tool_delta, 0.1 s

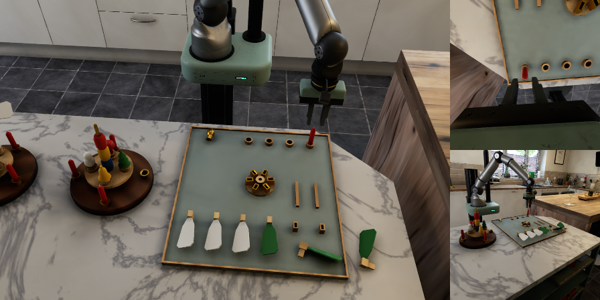R 253 728 820, 0 100 -1, -100 0 9, 26. Base. Camera 1699, 0 72 70, 100 0 0

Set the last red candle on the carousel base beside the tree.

R500501502500500500500 B500500500
